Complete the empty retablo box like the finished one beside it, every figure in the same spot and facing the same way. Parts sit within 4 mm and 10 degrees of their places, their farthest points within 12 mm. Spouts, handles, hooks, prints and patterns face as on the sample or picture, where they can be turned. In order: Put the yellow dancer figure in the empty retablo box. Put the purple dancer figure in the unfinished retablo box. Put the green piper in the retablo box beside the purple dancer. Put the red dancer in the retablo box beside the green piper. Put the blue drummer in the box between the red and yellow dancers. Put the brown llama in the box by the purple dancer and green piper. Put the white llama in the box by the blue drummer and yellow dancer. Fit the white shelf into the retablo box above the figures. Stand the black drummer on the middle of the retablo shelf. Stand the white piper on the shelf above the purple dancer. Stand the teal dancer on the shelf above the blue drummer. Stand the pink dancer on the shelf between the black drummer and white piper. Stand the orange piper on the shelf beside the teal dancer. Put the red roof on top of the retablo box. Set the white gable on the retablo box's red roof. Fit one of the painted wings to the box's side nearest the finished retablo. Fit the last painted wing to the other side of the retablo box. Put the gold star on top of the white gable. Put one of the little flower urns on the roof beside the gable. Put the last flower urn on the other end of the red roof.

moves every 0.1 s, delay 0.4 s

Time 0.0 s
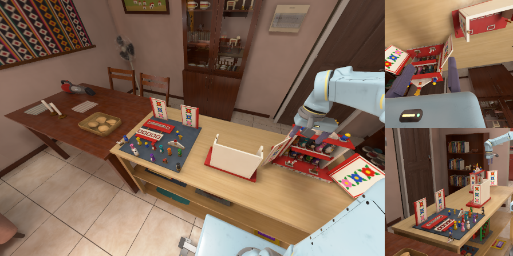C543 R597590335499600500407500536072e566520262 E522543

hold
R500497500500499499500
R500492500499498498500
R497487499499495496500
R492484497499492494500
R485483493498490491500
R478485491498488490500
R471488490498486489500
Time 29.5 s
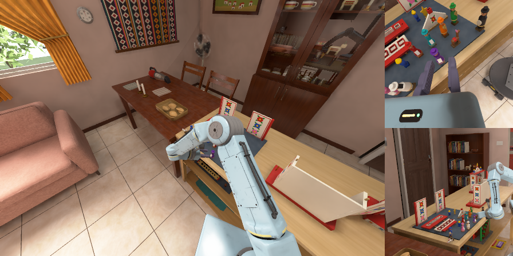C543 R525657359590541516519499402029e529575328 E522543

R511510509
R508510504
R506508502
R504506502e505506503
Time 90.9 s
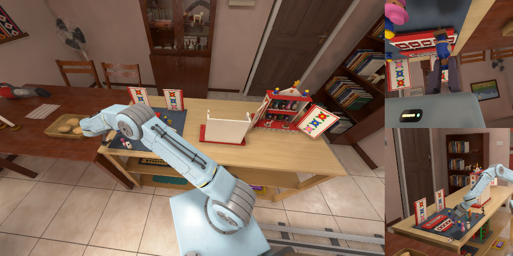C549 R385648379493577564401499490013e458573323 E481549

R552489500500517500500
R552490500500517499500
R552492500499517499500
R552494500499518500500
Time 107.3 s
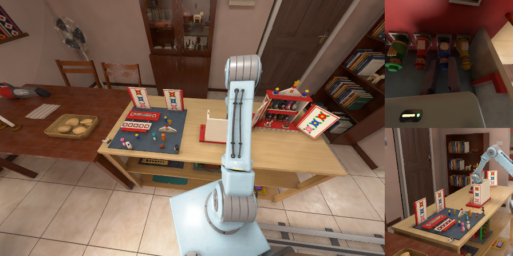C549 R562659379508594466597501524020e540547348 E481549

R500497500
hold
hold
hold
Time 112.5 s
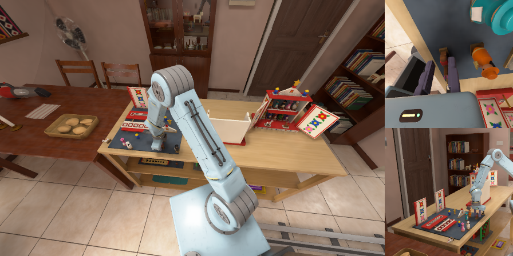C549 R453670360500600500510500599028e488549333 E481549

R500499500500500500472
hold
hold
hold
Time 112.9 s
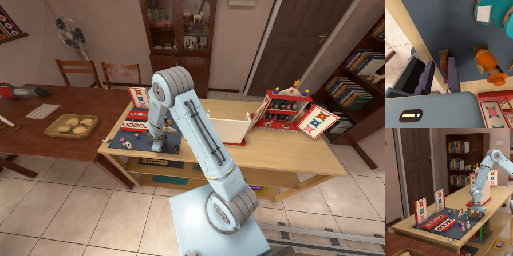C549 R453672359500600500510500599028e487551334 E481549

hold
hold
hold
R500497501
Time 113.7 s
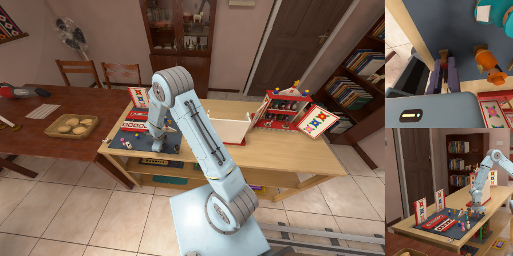C549 R453672359500600500510500599012e487551334 E481549

R500492500
R500495500
hold
hold
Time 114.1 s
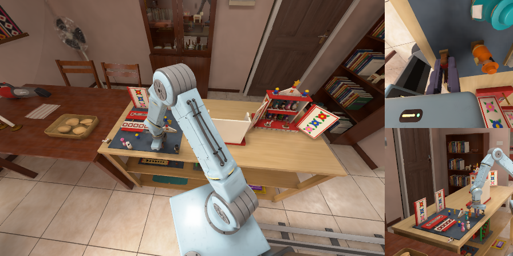C549 R453667359500600500510500599012e489548333 E481549

hold
R501495501
R504489503
R510481508
R515476512
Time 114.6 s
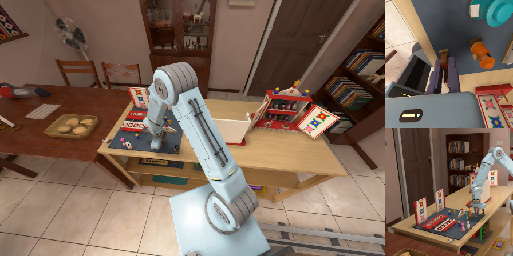C549 R453665359500600500510500599012e490547332 E481549

R518475514
R518478513
R514483511
R511488508
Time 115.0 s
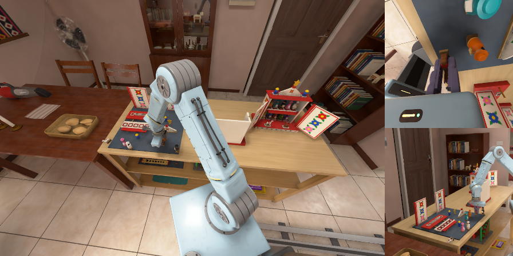C549 R456661361500600500510500599012e493544331 E481549

R513486510
R518481513
R524475518
R529471522
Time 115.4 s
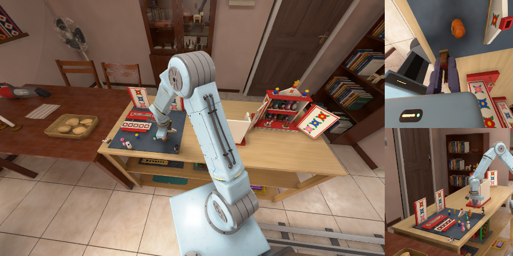C549 R463651367500600499510501599012e501539329 E481549

R529473521
R526476518e521493498
R519483513
R515489510
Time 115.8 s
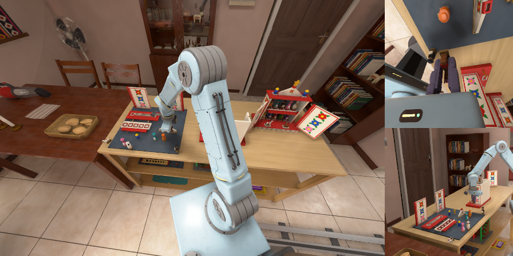C549 R470643373500600500510500599012e509535328 E481549

R514490509
R517487511
R525482515
R531479518
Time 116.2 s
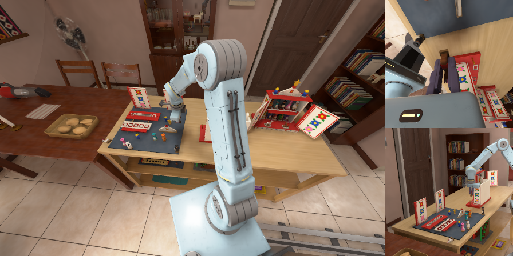C549 R481633381500600500510500599012e517532327 E481549

R533480518
R529484516
R522489512
R517493508
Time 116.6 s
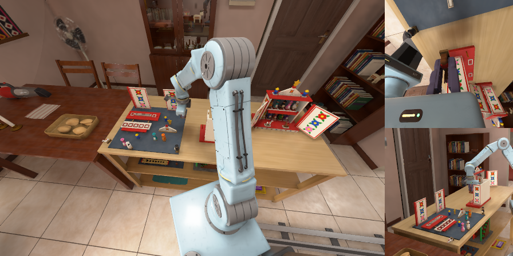C549 R489626386500600500510500599012e522531326 E481549

R517493508
R522493509
R531495511
R538498512
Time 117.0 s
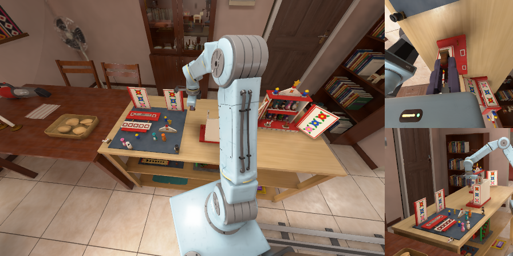C549 R502619393500600499510501599012e527530326 E481549

R536502510
R530505507
R521506504e512503504
R517507502
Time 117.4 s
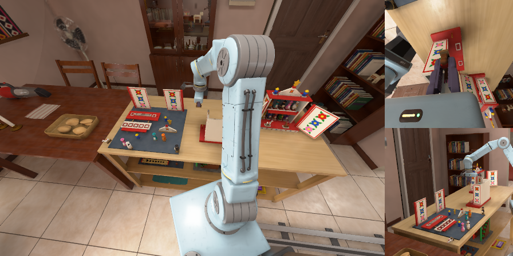C549 R512617397500600500510500599012e531530326 E481549

R519512502
R522519503
R522532503
R518543502
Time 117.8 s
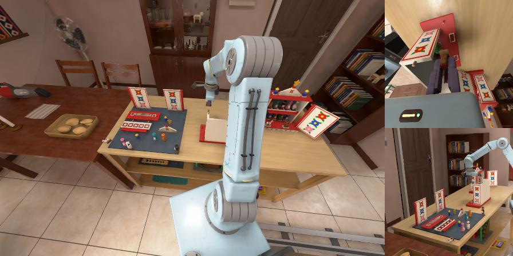C549 R525618401500600500510501599012e536531328 E481549

R510550501
R503551500
R499548499
R499542500
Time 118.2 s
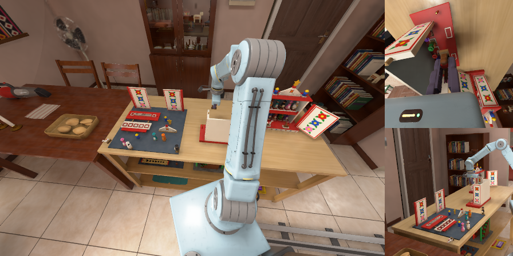C549 R534627402500600499510501599012e540534333 E481549

R500534500
R500526500e505513513
R499519499e505510510
R500513499e501507507
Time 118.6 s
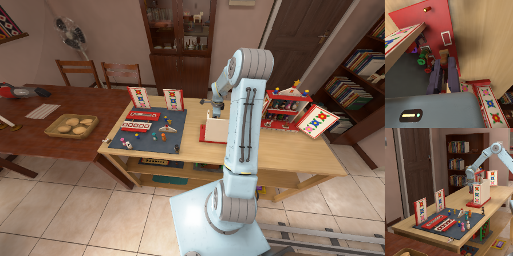C549 R537649402500600499510501599012e541542343 E481549

R500506500500499500500
R500503500
hold
hold
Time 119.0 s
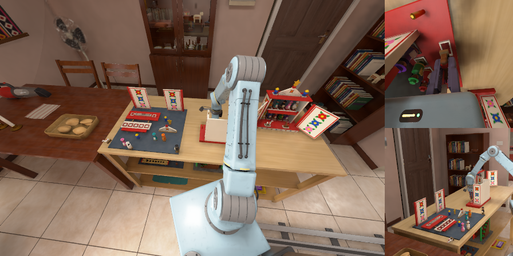C549 R536662402500600500510500599012e542548349 E481549

hold
hold
hold
R500502500
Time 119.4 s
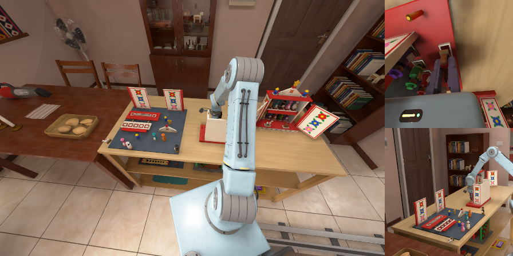C549 R536664402500600500509500600012e542550350 E481549

R500504501
R500507501
R500509500
R500509500
R500507500
R500505500
hold
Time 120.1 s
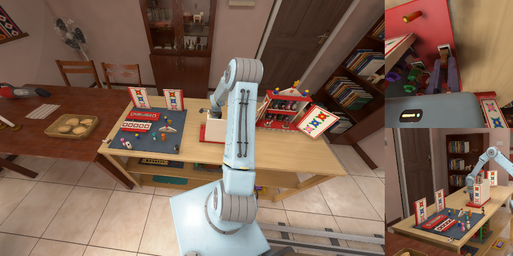C549 R536665402500600500509500600012e542551351 E481549

hold
R499500500500500500510
R499500500500500500507
hold
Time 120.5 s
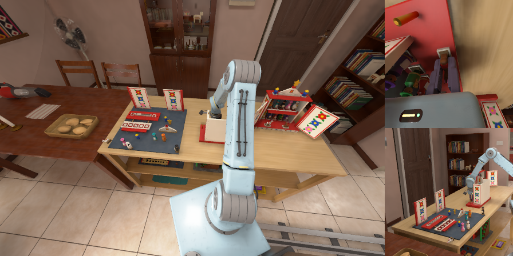C549 R536668402500600499509501600012e542552353 E481549

hold
hold
R501495501
R501488501
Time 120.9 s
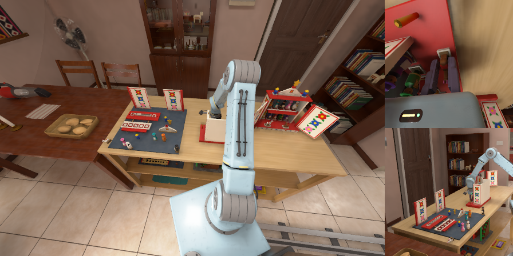C549 R536668402500600500509500600019e542552353 E481549

R500479501
R500475501
R500478501
R500485500
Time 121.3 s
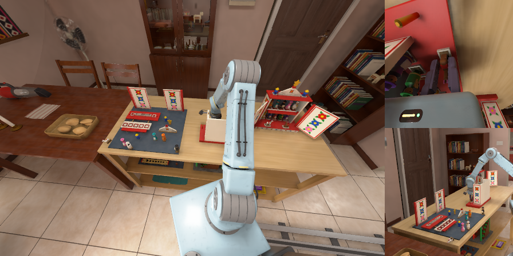C549 R536668402500600500510501600019e542552352 E481549

R500492500
hold
hold
hold
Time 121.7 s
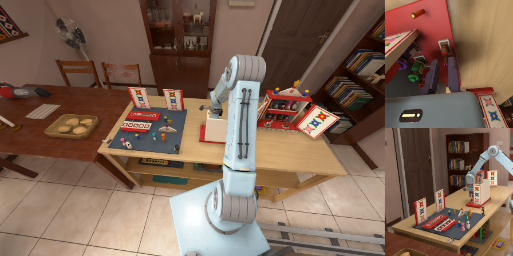C549 R536658403500600500509500600019e542547348 E481549

R501499505
R501497512500501501500
R501495521501501501500
R500492530
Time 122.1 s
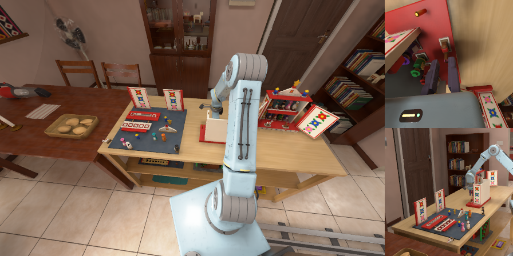C549 R536656403500600500509500600019e542546347 E481549

R494487536502501500500
R487483537503502501500
R478481530504502502500e493506505
R471481521504502502500e490501501
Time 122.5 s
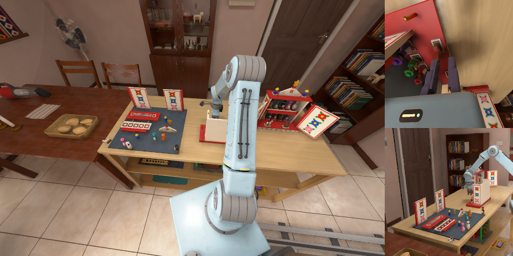C549 R537654410499600500510500599019e542548349 E481549

R471483511504502501500
R473486504503501501500
R479490500502501501500
R484493499502501501500
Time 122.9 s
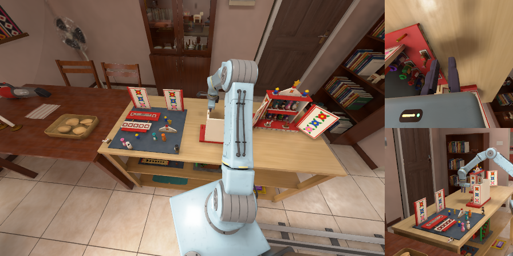C549 R529647424497600505513496599019e539552352 E481549

R481492498502501502500
R473489497503501502531
R463486496503501502500
R455484495503502503500
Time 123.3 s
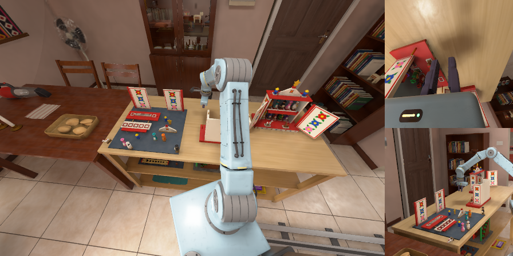C549 R519641425496600509515492599019e534550351 E481549

R452483495504503504500
R452485494504502504500
R458488494503502504500e486496492
R466491495503502503500e490497494
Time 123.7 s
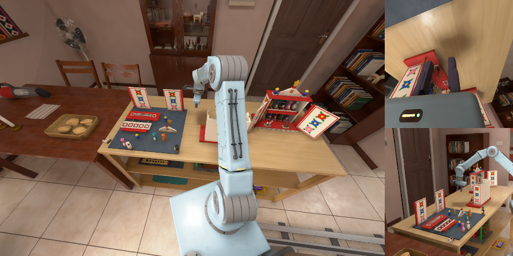C549 R505636424493599513517489598038e528547348 E481549

R475494497502501503500e491498496
R481496497501501502500e493499497
R481497497501501502500
R475496496502501503500
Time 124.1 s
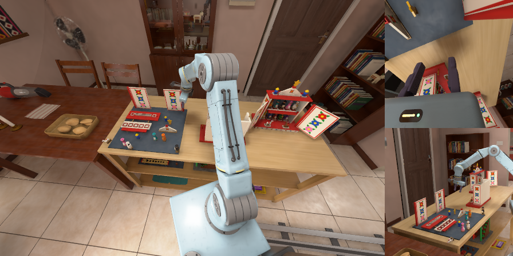C549 R486630421488598518522485596050e520544344 E481549

R465495495503502504500
R456495492503502505500
R451497490502502506500
R451499490502502507500
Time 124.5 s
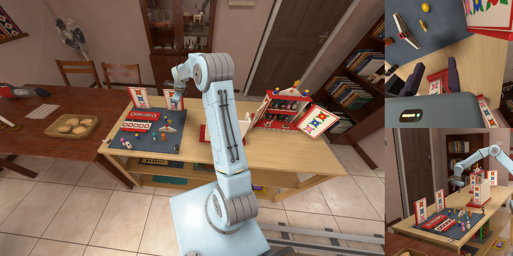C549 R476628419485597521524483596050e516544342 E481549

R457500492502502506500
R465501492501502505500
R476502494501501504500
R482502496501501503500
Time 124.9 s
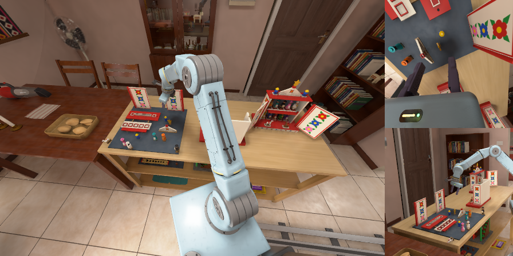C549 R457626416478594525529482594050e508544340 E481549

R481502495501501503500
R475504494500501504500
R466509491500501506500
R458514488500501507500e484511502
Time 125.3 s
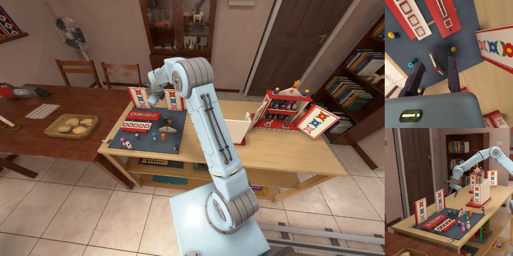C549 R443627412472592527533482593050e501546338 E481549

R455518485500502508500e482514503
R456523485500502508500
R457527484499502508500
R459529484499501508500
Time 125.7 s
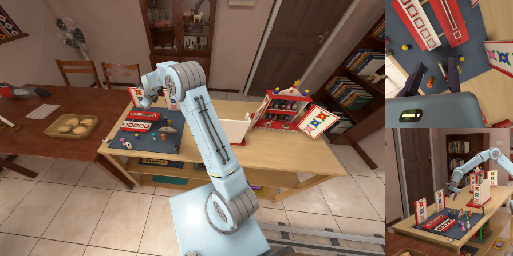C549 R430630409466590528535485592050e496548338 E481549

R460530484499501508500
R461531482498501508500
R461531481498501507500
R460530481499501506500
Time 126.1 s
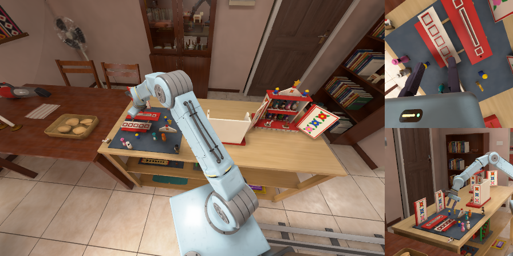C549 R411640402457586528540490591050e487555339 E481549

R459528480499500505500
R459526479499500504500
R460523479
R460522478500500501500
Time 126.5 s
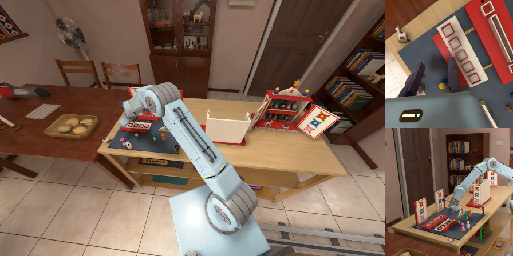C549 R394654394448581527542497591050e477566339 E481549

R465518481
R471514485501500501500
R479509488
R488505493
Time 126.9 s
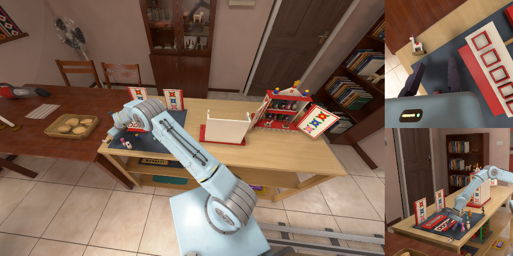C549 R376665384445579526543500590050e464579335 E481549

R495502498
hold
hold
hold
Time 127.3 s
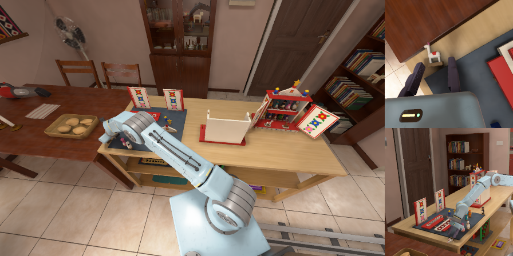C549 R365671378444579527543500590050e454589328 E481549

R500500500
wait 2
R500500499499500498500e496501495
R500501498498500496500
R500501496497500493500
R500503495495500490500
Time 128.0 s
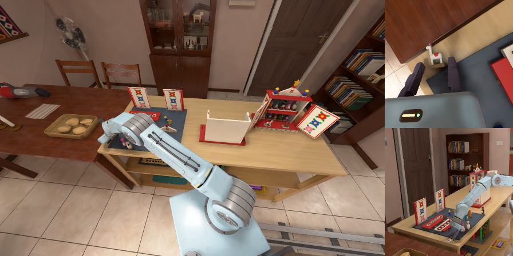C549 R364671378444578527543500590050e453590327 E481549

R499503494495500490500
R499505495496500491500
R499506498498500494500
R499509499
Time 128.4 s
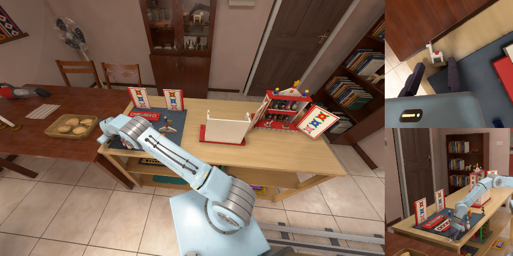C549 R364672376451584523543500590050e451592325 E481549

R498509499
R497508498
hold
R499501500
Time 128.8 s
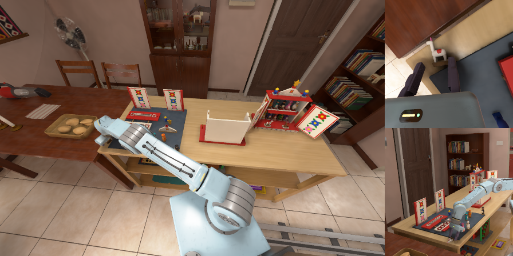C549 R364674375460590519543499590050e448600323 E481549

hold
R500501500500500500460
R500501500500500500460
R500501500500500500460
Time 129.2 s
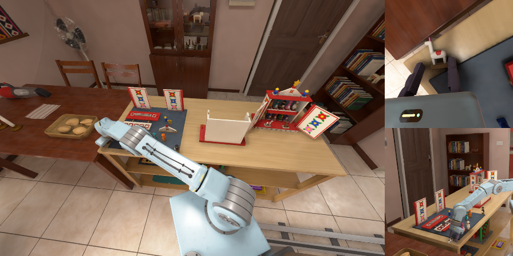C549 R363677374460590519543499590050e447603323 E481549

R500501501500500499460
R500501502500500499467
R500501500
hold
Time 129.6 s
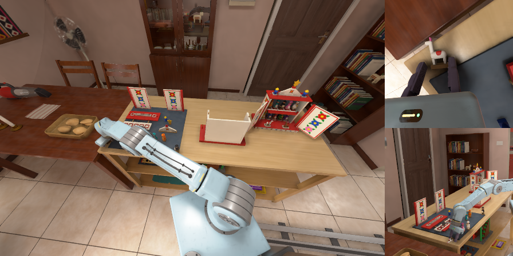C549 R363677374460590519542500591040e447603323 E481549

hold
R500499500
R500496500
R500492500
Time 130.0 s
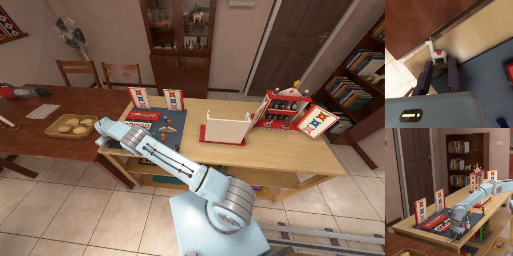C549 R363677374460590519542500591031e447604323 E481549

R500488500
R500488500
R500489500
R500493500
hold
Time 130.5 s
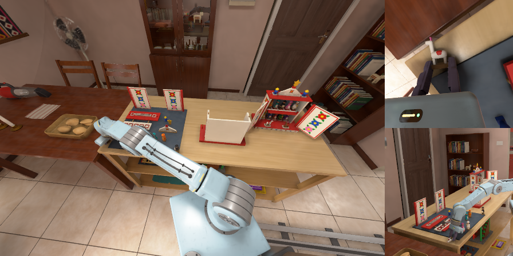C549 R363675374461590519542500591031e448602323 E481549

hold
R501499504
R503498508500499500500
R509496515500498500500
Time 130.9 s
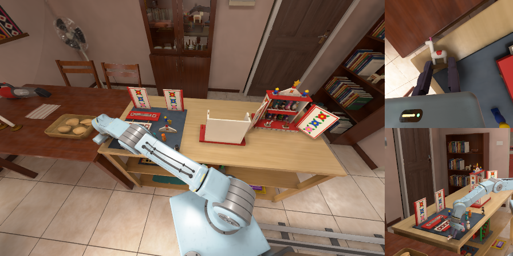C549 R363671374461590519542500591031e448600323 E481549

R517494520500496500500
R526492522500496500500
R534491522500496500500
R542491520499495500500
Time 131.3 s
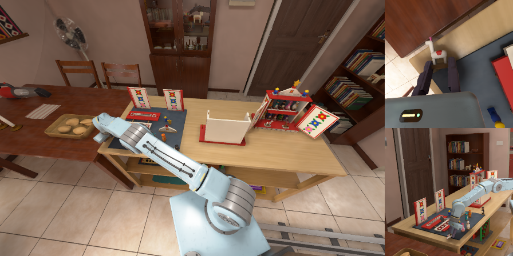C549 R364670377461590518541500591031e448600324 E481549

R547491519499495500500
R549490518500495500500
R550490518500495500500
R550491518499495500500
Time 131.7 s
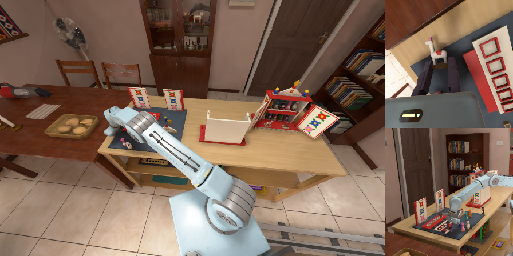C549 R376667386459590516535500594031e455592331 E481549

R550490518499494500500e541479522
R550489517500494500500e542481521
R550489517500494500500
R550490518499494499500
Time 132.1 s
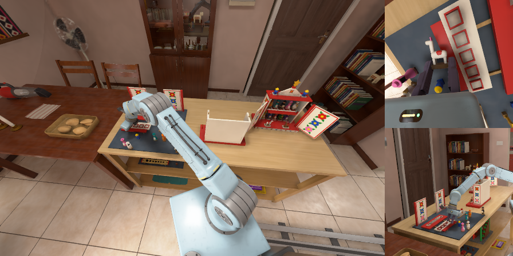C549 R398662395458590512528500596031e469576340 E481549

R549491518499494499500
R549492518500493500500
R551492518500493500500
R551494518499494500500
